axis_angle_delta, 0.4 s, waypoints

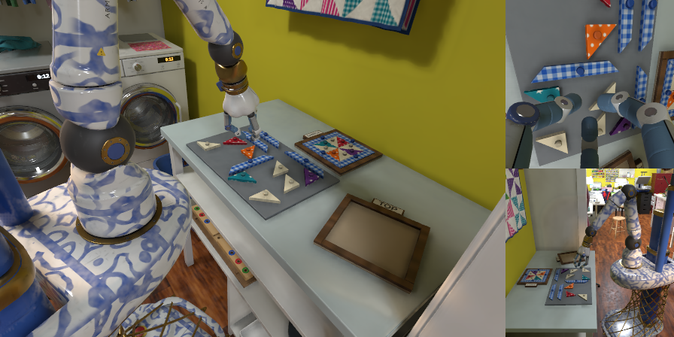R 441 -52 133, 34 -5 -94, 58 -78 25, 20, tips 0 -18 147, 15 9 147, -15 9 147. Base. Camera -168 -445 520, 70 43 -57, 55 -83 4

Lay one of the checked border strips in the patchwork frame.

position: 0.3 0.9 0.2; rotation: 0.60 -0.72 0.34 0.7; gripper: 2.0; thumb: 0.0 0.0 0.0; index: 0.0 0.0 0.0; middle: 0.0 0.0 0.0
base: 0.0 0.0 0.0
